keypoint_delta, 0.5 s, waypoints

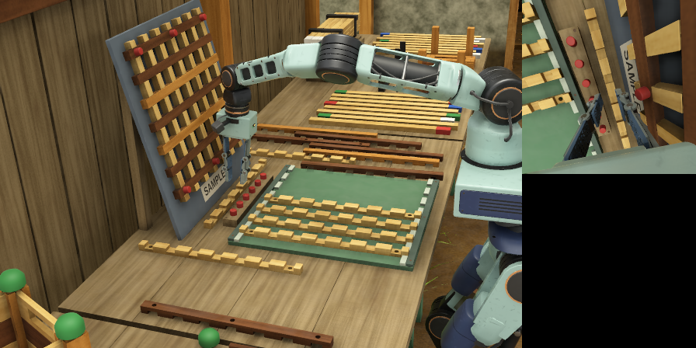R -112 797 1724, -8 100 3, -93 -9 35, 31. Base. Camera 873, -2 42 91, 100 6 0

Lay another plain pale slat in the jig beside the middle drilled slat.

R489550501499499500499499500 B500500500
